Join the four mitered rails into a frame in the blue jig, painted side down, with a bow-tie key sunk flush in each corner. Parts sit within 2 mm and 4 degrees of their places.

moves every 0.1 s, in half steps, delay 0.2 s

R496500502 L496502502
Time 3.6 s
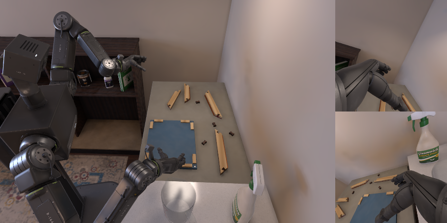C542 R503666370502543590596524486080t513490603i518589604m503590605r489590602l476588586e428682294 L469631487592538509504515401081t513510603i518411604m503410605r489410602l476412586e374586501

hold
Li501500500r500509501l500502501
Lm501500500r500536496l502520506
Li502500500m502500500r502554473l505545497
Lr502545457l506552473
Lr502521461l504534460
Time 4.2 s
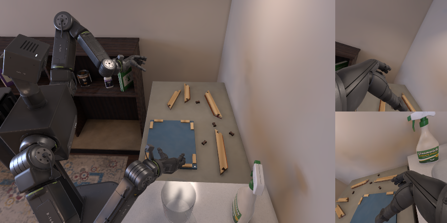C542 R503666370502543590596525486080t513490603i518589604m503590605r489590602l476588586e428682293 L469631487592538510504515401081t513510603i519411604m504410605r489434602l477424590e375585501

hold
Ll500500488
Lr500500498l501500497
L494502508498500500500r500500498l501500498
L494506514494498502500
L489514524488494506500l500500499
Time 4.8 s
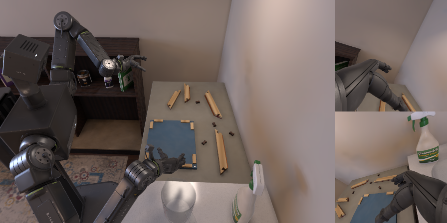C542 R503666370502543590596525486080t513490603i518589604m503590605r489590602l476588586e428682293 L469631487592538510504515401081t513511603i520411604m505410605r491467558l482468552e374585501

L485524536478488509500r500499499l500499499e514496494
L481536544466484513500e506498498
L477548549454480517500e500504504
L473556549440478519500e494510510
L469564545426476516500e488518516
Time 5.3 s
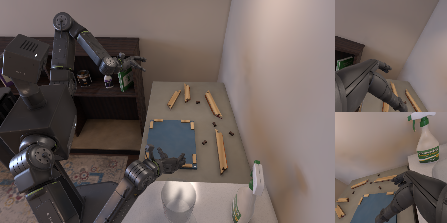C542 R503666370502543590596525486080t513490603i518589604m503590605r489590602l476588586e428682293 L467635491590543510509504400081t513511603i520411604m505410605r492466556l482467550e372587503

L469566533412476514500e483524522
L474562519398478507500e481530524
L484550502384478499500e481536526
L496530488374478489500e481542528
L512504480365476477500e485550530
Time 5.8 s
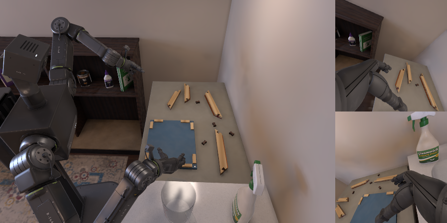C542 R503666370502543590596525486080t513490603i518589604m503590605r489590602l476588586e428682293 L462648498584555495526453416081t513511603i520411604m505410605r492466556l482467550e363596510

L528474485359472467500e489560532
L542446501355468454500e495570534
L551424527353460448500e503578534
L556412565353450444500e511586534
L557420605355440448500e521590533
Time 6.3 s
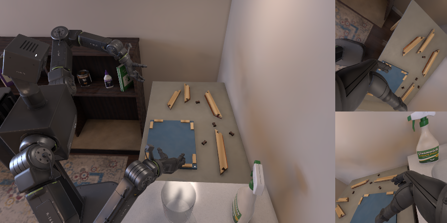C542 R503666370502543590596525486080t513490603i518589604m503590605r489590602l476588586e428682293 L467647493594520471520402498081t513511603i520411604m505410605r492466556l482467550e355610517

L553444641357432454500e529590529
L546482665361426467500e539590525
L538530673366422483500e547590523
L534580663372424499500
L533618637376430509500
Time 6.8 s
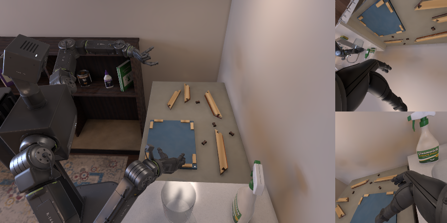C542 R503666370502543590596525486080t513490603i518589604m503590605r489590602l476588586e428682293 L482630515595476521470453583081t513511603i520411604m505410605r492466556l482467550e356629523

L533650605381436519500
L532672565389446529500e582588500
L531678521399460540500
L528674483409472546500
L521658455417482548500
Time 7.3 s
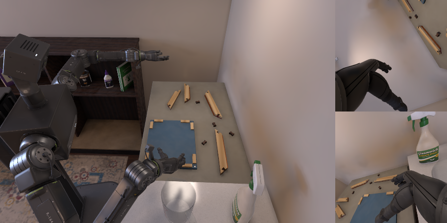C542 R503666370502543590596525486080t513490603i518589604m503590605r489590602l476588586e428681293 L491652545570525567428521566081t513511603i520411604m505410605r492466556l482467550e367644526

L514640438427490548500
L508620430437496544500e574536484
L502598428445502541500e570528484
L500576434455504533500e560522483
L497558444463504527500e554516485
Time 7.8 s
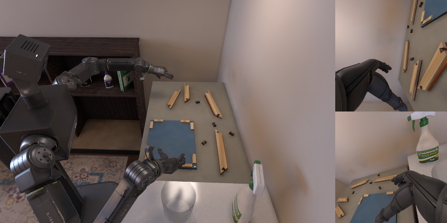C542 R503666370502543590596525486080t513490603i518589604m503590605r489590602l476588586e428682293 L495687537543579544412525540081t513511603i520411604m505410605r492466556l482467550e379655524

L495540458474504519500e546514487
L495524472484504514500
hold
hold
L496504502498500500500
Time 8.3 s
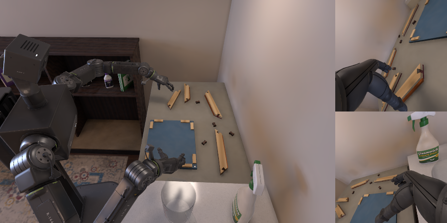C542 R503666370502543590596525486080t513490603i518589604m503590605r489590602l476588586e428682293 L495699524527594521409518537081t513511603i520411604m505410605r492466556l482467550e386657523

hold
hold
hold
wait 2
L496504504
L494506504
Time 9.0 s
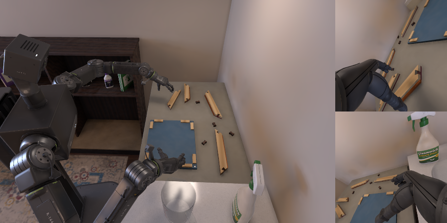C542 R503666370502543590596525486080t513490603i518589604m503590605r489590602l476588586e428682293 L495699523526595520409517537081t513511603i520411604m505410605r492466556l482467550e386657522

hold
hold
hold
L514498514t500497501i500506501m500503500
L533498525500500502500t500491501i500512501m500509500
L551512537t500488501i500514501m500512500
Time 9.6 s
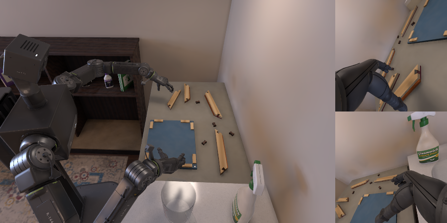C542 R503666370502543590596525486080t513490603i518589604m503590605r489590602l476588586e428682293 L494700524526595520409517537081t513511603i520411604m505411605r492466556l482467550e386657522

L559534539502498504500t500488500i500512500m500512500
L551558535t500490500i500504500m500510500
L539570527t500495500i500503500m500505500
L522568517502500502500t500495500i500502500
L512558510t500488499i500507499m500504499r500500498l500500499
